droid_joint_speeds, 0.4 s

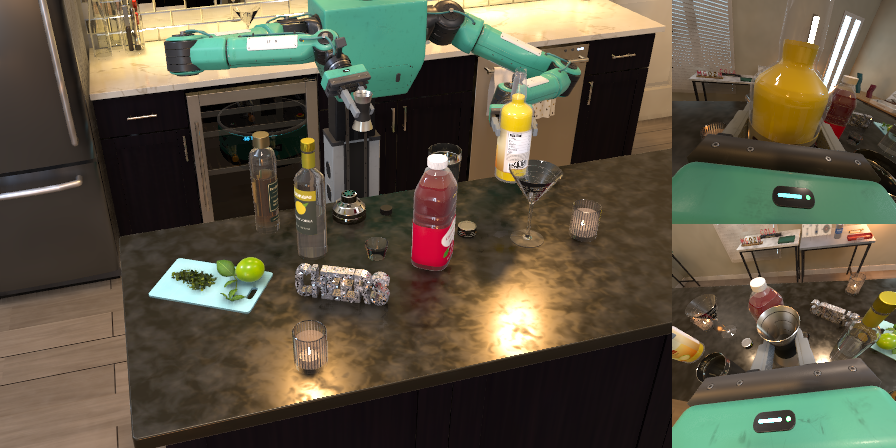R joints 107 57 -93 128 49 -65 -110, 615 -194 321, 85 18 -50, 22 -98 1, 29. L joints 49 55 -58 121 -9 -39 -105, 673 196 233, 94 -34 0, -34 -94 -1, 81. Torso joints 843. Base. Camera 2229 -715 1042, -82 23 -52, 28 96 -2

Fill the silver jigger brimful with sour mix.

[-0.16, -0.55, -0.04, -0.02, -0.25, -0.03, 0.28, 1.00, 0.12, 0.03, -0.14, 0.02, -0.02, -0.02, -0.27, 0.36, -0.003, 0.000, 0.000, 0.000]
